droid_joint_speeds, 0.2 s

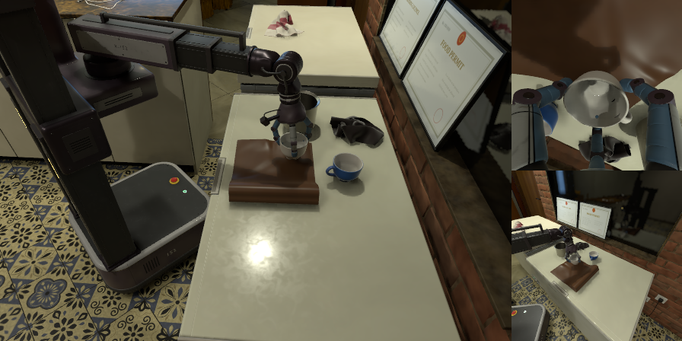R joints 61 88 88 -3 -81 -109, 353 -579 64, 3 -16 -99, 67 74 -10, 76, tips 0 -48 146, 39 23 147, -39 23 147. Torso joints 549. Camera -285 -1135 732, 48 55 -68, 76 -66 0

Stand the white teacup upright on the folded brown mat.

[0.00, -0.003, -0.003, -0.01, 0.03, 0.00, 0.57, 0.000, 0.000, 0.000, 0.000, 0.000, 0.000, 0.000, 0.000, 0.000, -0.049]
